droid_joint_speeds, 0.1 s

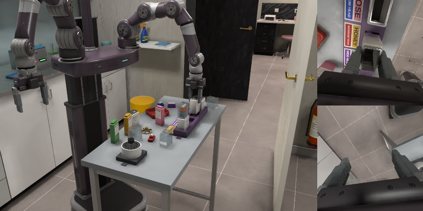R joints 59 20 25 105 0 30 -59, 245 -495 263, 0 0 -100, 0 100 0, 94. L joints 13 53 18 90 -1 20 -84, 467 280 117, 1 1 -100, 95 30 1, 39. Torso joints 903. Base. Camera 1335 -962 696, -62 68 -38, 74 67 -1

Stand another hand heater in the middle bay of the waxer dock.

[0.00, 0.00, 0.00, 0.00, 0.00, 0.00, 0.00, 0.00, 0.00, 0.00, 0.00, 0.00, 0.00, 0.00, 0.00, 0.70, 0.000, 0.000, 0.000, 0.00]
